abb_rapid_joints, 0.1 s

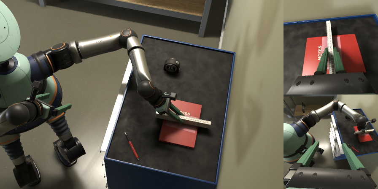R joints 115 -5 -45 44 -59 109 -43, 362 95 306, -37 62 -69, 86 52 0, 80. L joints 122 72 -116 94 -120 76 69, 534 537 37, 49 48 -72, 71 -71 1, 16. Torso joints 260. Camera 1120 -55 1490, -45 30 -84, 52 85 2
T_ROB_R: MoveAbsJ [114.5,-4.8,-45.2,43.6,-58.8,108.6,-42.8], vmax, fine, tool0;
T_ROB_R: g_MoveTo 80.0;
T_ROB_L: MoveAbsJ [121.9,71.7,-115.6,93.8,-120.3,76.0,69.0], vmax, fine, tool0;
T_ROB_L: g_MoveTo 16.4;
Set_torso [260.2];

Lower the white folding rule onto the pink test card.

T_ROB_L: g_MoveTo 40.4;
